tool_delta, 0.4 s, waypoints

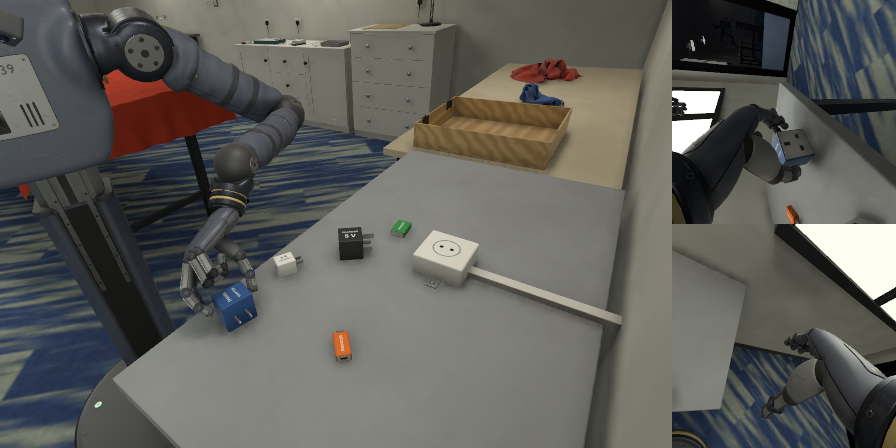R -321 180 247, 0 100 0, 53 0 -85, 96, tips 15 -12 123, 21 106 124, 4 106 125, -13 107 122, -28 104 102. L -198 408 432, 40 76 -50, 78 0 63, 62, tips 15 -8 124, 24 -85 125, 6 -85 125, -10 -40 66, -21 -39 60. Camera 449, -4 55 84, 100 6 0

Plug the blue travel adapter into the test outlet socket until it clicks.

R500500500 L505500511500500500487t500494500i500508500m500507500r500500500l500500499
